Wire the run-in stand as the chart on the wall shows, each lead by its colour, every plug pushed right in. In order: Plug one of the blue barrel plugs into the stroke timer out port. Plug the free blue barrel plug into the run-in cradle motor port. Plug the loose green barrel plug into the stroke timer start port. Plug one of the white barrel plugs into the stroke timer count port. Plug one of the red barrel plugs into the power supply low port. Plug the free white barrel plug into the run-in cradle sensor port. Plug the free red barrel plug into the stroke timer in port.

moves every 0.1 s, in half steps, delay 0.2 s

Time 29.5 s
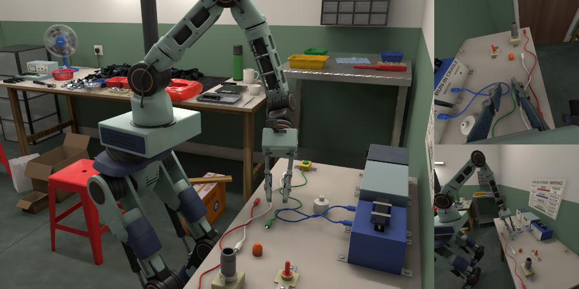C521 R533623481483565426403500523029e508498539

R495516491500516500500
R498508495500508500500
hold
hold
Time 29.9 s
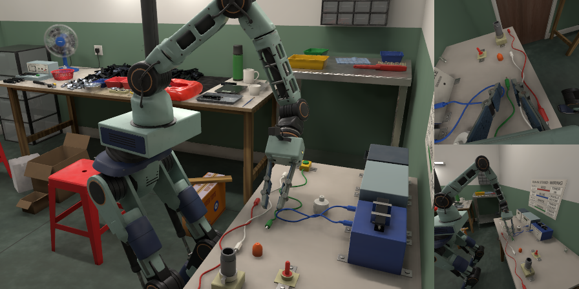C521 R531628479469565431409500541029e512504535

R500500500500500500500
hold
R499504493500500500494
R496510483
R492518477500500500492
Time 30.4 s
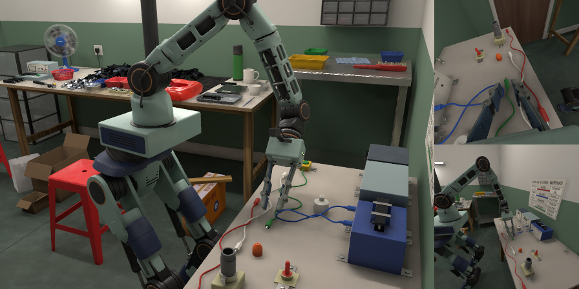C521 R531628479468565431409500542029e513505535

R491522481
R495522487
R497520492
R497516497
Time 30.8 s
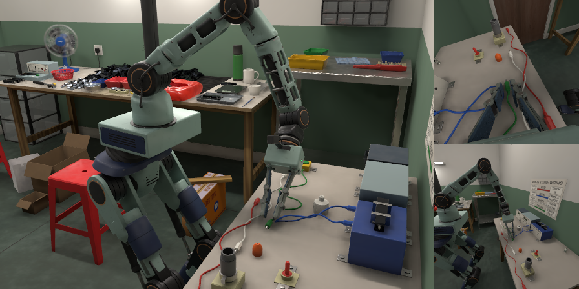C521 R529632475468565431409500543021e514507533

hold
hold
R501502498500500500479
hold
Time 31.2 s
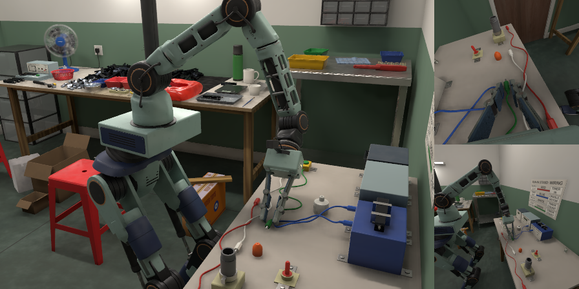C521 R529634474468565431409500542021e515510532

hold
hold
hold
hold
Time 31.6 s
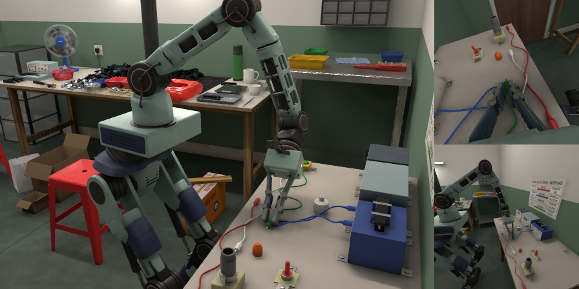C521 R529634474468565431409500542012e515510532

R491490505500494500500
R483474510500488500500
R476458516500480500500
R475448522500472500500
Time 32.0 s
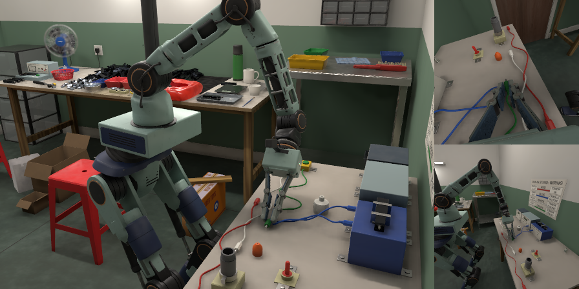C521 R528633475470565430408500539012e515508533

R486448529500468500500
R497454533499466502500
R512462538499466502500
R527472539500466500500
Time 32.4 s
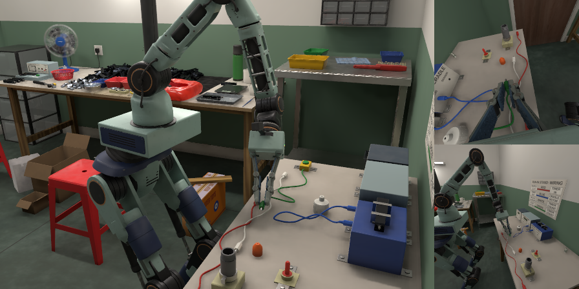C521 R524622480487565425402501518012e505496539

R542482544500464500500
R555490545500464500500
R563494546500464500500
R565498547500464500500
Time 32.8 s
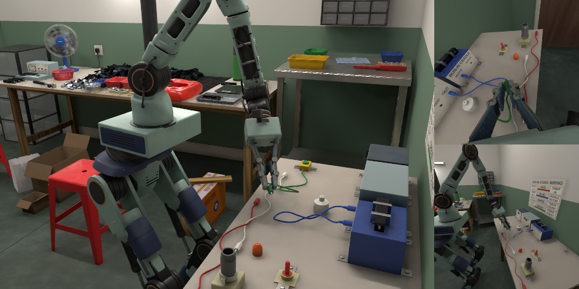C521 R531617489507565425400500491012e498488545

R566498550500464500500
R567496548500464500500
R567496548500464500500
R568498546501464498500
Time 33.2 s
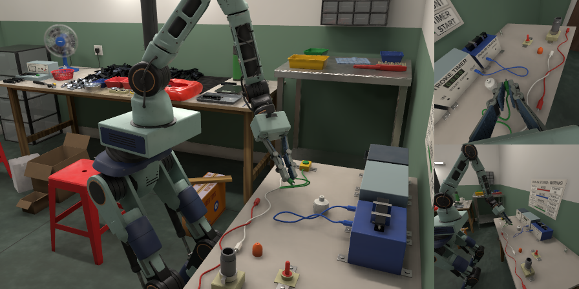C521 R546616500527565429407500465012e498488549

R569498542501464498500
R566500534500464500500
R562508522500464500500
R560516508501462498500
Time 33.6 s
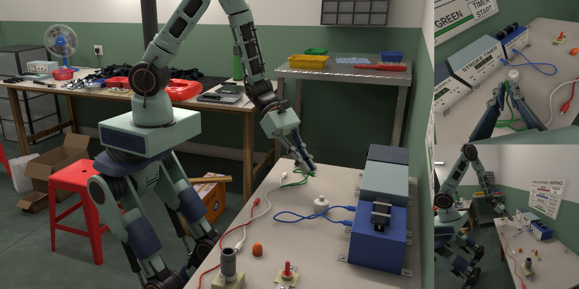C521 R561616509545565439419500441012e499488550

R557522489501462498500
R553528477500464500500
R549534466501466498500
R543536460501470498500
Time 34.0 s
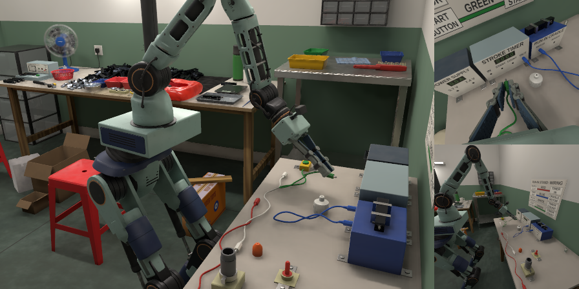C521 R574620510560565454439500421012e502491544

R532530461500476500500
R520522469500482500500
R509510484
hold
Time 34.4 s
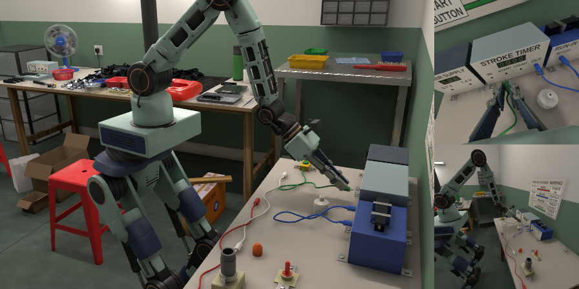C521 R583627502568565467457500410012e504498530

hold
R507498494498498499500
R514498488
R514500488
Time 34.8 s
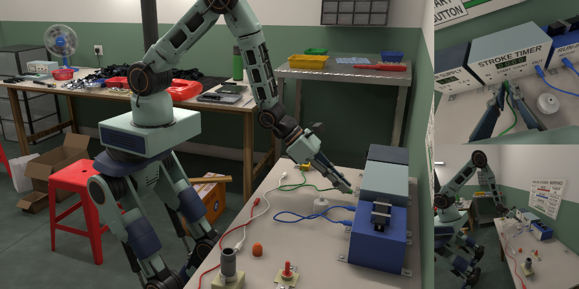C521 R584628501569565469459500409012e504500526

R512500492
R510498496501500498500
R510498496499500497500
R516498494
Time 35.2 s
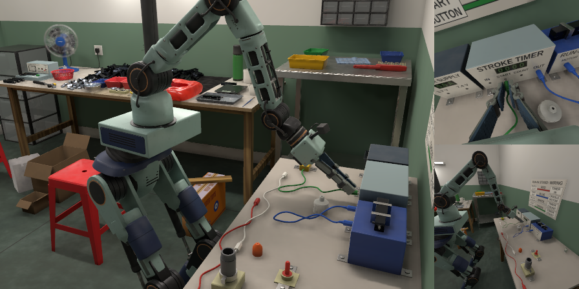C521 R587628499570565469460500408012e505501525

R519496491499500497500
R522496490
R524496489498500495500
R524496490
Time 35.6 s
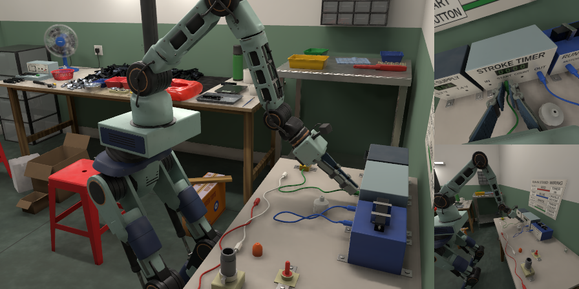C521 R588627499570565470460500408012e505502525

R516494492
R510496496497500497500
R503496497499500497500
R498498499
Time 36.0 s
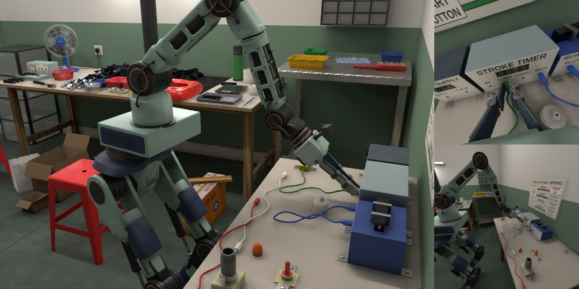C521 R589628498570565470460500408012e505502525

R496498500500500500500
R495498502
hold
hold
